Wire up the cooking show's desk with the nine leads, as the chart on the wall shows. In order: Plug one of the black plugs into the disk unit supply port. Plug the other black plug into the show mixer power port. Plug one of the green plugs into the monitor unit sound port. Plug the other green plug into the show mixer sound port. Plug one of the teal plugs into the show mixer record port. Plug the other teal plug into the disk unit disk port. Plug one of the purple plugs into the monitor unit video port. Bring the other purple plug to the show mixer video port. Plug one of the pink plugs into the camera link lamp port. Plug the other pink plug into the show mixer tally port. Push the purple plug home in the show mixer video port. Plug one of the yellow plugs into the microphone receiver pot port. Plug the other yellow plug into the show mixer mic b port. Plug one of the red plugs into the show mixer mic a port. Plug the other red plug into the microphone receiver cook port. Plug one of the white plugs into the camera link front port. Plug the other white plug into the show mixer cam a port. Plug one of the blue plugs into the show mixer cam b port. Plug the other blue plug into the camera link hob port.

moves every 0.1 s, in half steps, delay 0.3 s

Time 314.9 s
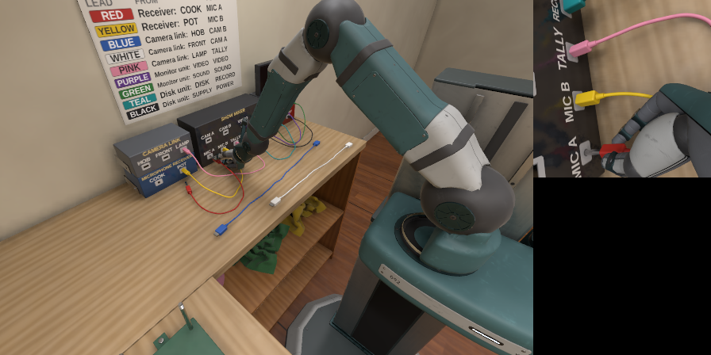C538 R451626434409526533538585536002t516534625i516559626m507544566e523516368

R495500504t501513496i502487496m500500499
R492498507t501513496m500500498
R490496508
R493496509t501513496i502486495
R492498512t502516495i503483494m500500499
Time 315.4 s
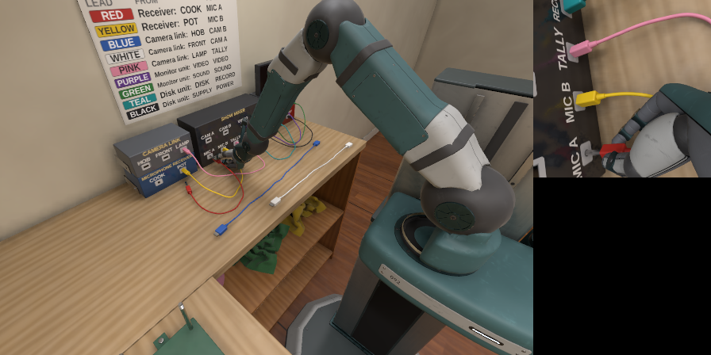C538 R451626434409526533538585536001t515535624i516559626m507544565e523517368

R490500513t502519493i503481492
R487502511t503522492i504478491
R487500510t504524490i505476489
R483498511t504527489i505474488
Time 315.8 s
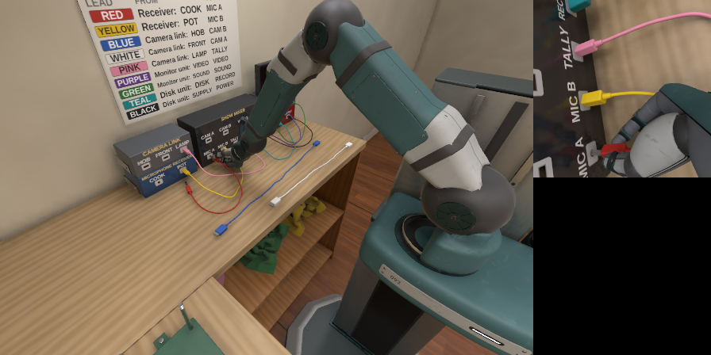C538 R450625436410527533538585536001t515535624i516559626m507545564e522517369

R478496511
R477492511
R475492514
R478492515
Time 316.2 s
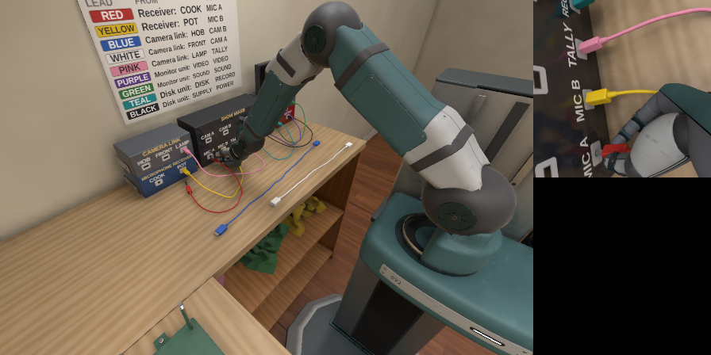C538 R448626437410527533538585536001t513536624i516558625m507545563e522518369

R482492514
R485494512
R487496511
R487498510
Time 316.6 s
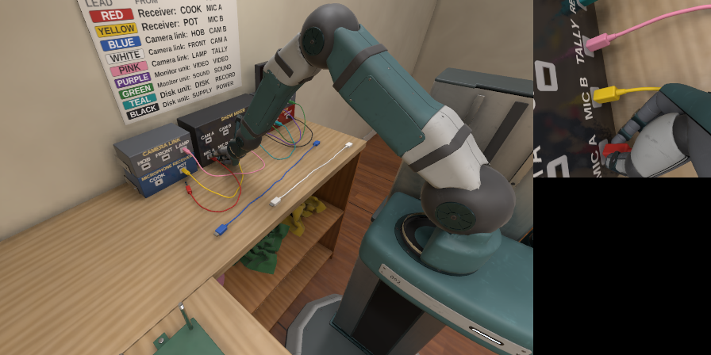C538 R446625439410527533539585535000t512537624i516559626m507545563e521519369

R488500507
R494504502
R499504498
R500504500
